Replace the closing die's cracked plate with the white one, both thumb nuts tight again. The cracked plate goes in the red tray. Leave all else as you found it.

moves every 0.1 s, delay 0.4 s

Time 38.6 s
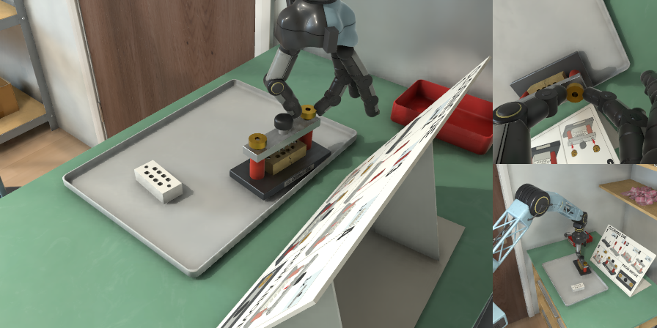C540 R524613421500600500597500523020t500477675i530595676m500521677r470598676e428482439

R500495500500543500500
R500496500500546500500t500500499m500500499
R500498500500547500500t500499500m500501500
R500499500499547500500t500498500i500512494r500511494
R499500500499547500500t500498501i500519489m500502501r500519488
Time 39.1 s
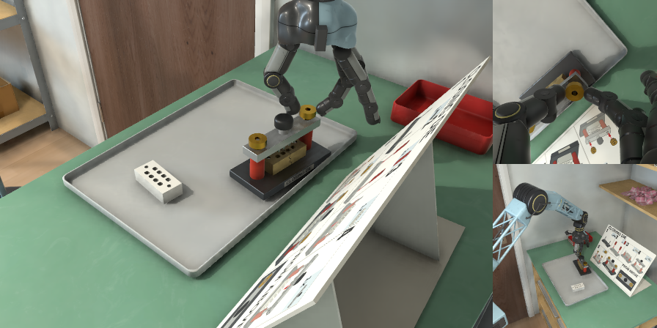C540 R524612421500600500599500489025t500475676i530596676m500523677r470598676e429481442

R500501500500546500500t500498501i500520488m500502501r500519487
R500502499500546500500i500516489m500502501r500515488
R500502500499547500500t500499500i500512491r500510492
R500503501499547500500t500499500r500507494
R500504500499543500500i500505496
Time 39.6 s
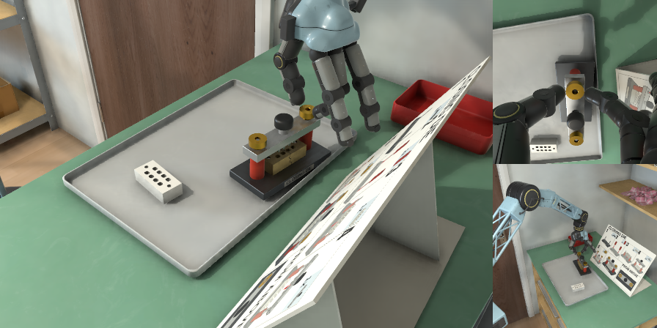C540 R524611421500600500554500416026t500474676i530609669m500524677r470610668e432481453

R499503499499526500500r500502498
R500501500500509500500
hold
hold
hold
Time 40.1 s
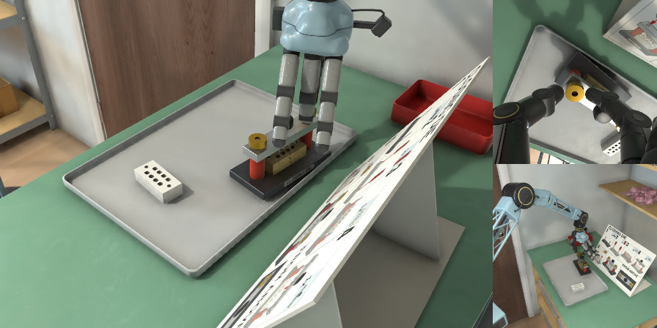C540 R524613421500600500474500403029t500472676i530624657m500525678r470623658e436483463

R499500500
Rt500504500m500496500
Rt500505500m500495500
R500500500500499499500t500505500m500495500
Rt500501500m500499500
R500500500500490500500t500505498i500499501m500491497r500498502
